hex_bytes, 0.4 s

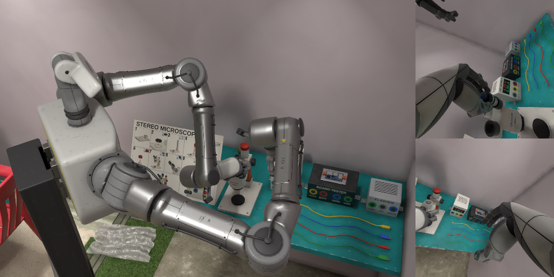R 165 932 1021, 0 100 0, 66 1 75, 69, tips 12 8 134, 26 94 136, 7 94 135, -11 44 71. L 39 1104 1169, 23 74 63, -91 40 -13, 22, tips 15 -30 134, 26 -68 135, 6 -68 136, -11 -47 60. Base. Camera 1362, -4 62 78, 100 7 0

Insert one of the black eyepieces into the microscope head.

80080080080080080054C8008008008008008008008008008008008008077FE873800800800EDA800800800800800800800800800800800800800800800
